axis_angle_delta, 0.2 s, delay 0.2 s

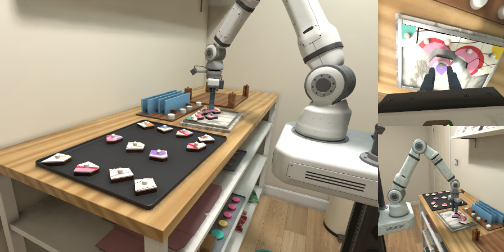R 488 -144 953, 0 0 -100, 37 -93 0, 26. Base. Camera 107 847 1200, 42 -85 -31, -89 -45 4

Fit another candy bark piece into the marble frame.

position: 0.0 0.0 0.0; rotation: 0.00 0.00 -1.00 1.5
base: 0.0 0.0 0.0
